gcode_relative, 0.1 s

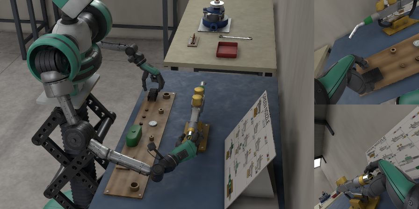R 526 -138 929, 3 100 -3, 90 -1 43, 43, tips 15 18 124, 23 75 125, 6 76 126, -10 41 66, -22 39 59. L 267 315 857, 3 -23 -97, -100 -6 -1, 52, tips 15 -13 124, 24 -80 125, 6 -80 125, -10 -40 66, -22 -40 59. Base. Camera 731 -1568 1969, -19 83 -53, 98 21 -3

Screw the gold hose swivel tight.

T1 G91 G1 X0.0 Y0.0 Z0.0 A0.0 B0.0 C0.0 S36.8
T1 M100 (thumb) 0.0 4.9 0.0
T1 M100 (index) 0.1 -3.9 0.0
T1 M100 (middle) 0.0 -5.0 0.0
